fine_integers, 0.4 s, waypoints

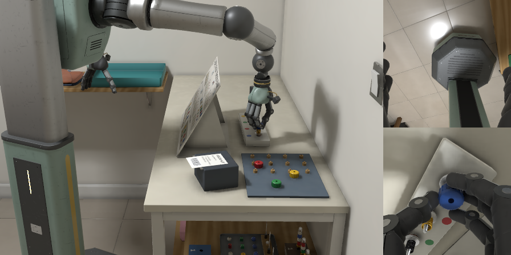R 422 -574 76, 0 0 -100, -88 48 0, 24, tips 0 -17 144, 23 8 143, 0 24 147, -23 8 143. L 454 170 112, 0 0 -100, 0 -100 0, 126, tips 0 76 145, 23 -74 147, 0 -74 147, -23 -74 147. Base. Camera -1171 -1075 721, 83 41 -37, 44 -90 -1
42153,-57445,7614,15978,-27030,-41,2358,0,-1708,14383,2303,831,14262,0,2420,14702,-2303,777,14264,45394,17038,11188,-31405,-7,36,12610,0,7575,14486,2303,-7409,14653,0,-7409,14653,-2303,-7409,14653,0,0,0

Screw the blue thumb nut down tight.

41876,-57735,7675,3182,-31238,30,857,0,-91,13682,2303,862,14320,0,427,14103,-2303,808,14321,45372,17064,11185,-31414,-7,39,12610,0,7575,14485,2303,-7409,14653,0,-7409,14653,-2303,-7409,14653,-18,-1,1
